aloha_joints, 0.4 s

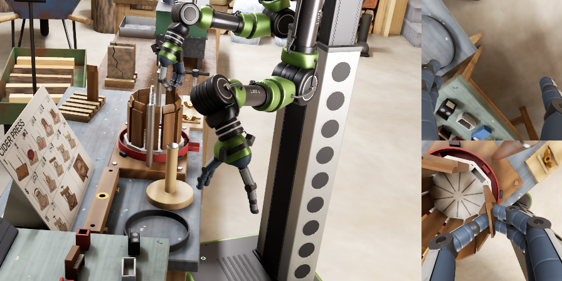R joints -3 -32 133 17 -71 150, 299 -186 221, -9 -5 -99, -84 -53 10, 1, tips 0 -10 144, 12 8 146, -12 8 146. L joints 29 -4 108 -41 -102 -99, 355 453 211, 0 0 -100, -50 86 0, 126, tips 0 75 145, 12 -74 147, -12 -74 147. Torso joints 738. Base. Camera 838 1478 905, -35 -83 -44, -93 35 8
[0.504, -0.062, 1.890, -0.717, -1.786, -1.724, 1.00, 0.000, 0.075, 0.145, 0.012, -0.074, 0.147, -0.012, -0.074, 0.147, -0.052, -0.552, 2.319, 0.296, -1.248, 2.610, 0.01, 0.000, -0.010, 0.144, 0.012, 0.008, 0.146, -0.012, 0.008, 0.146, 0.738, 0.000, 0.000, 0.000]

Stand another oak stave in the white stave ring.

[0.504, -0.062, 1.890, -0.717, -1.786, -1.724, 1.00, 0.000, 0.075, 0.145, 0.012, -0.074, 0.147, -0.012, -0.074, 0.147, -0.069, -0.555, 2.286, 0.282, -1.207, 2.616, 0.00, 0.000, 0.011, 0.133, 0.012, -0.011, 0.136, -0.012, -0.009, 0.137, 0.738, 0.000, 0.000, 0.000]
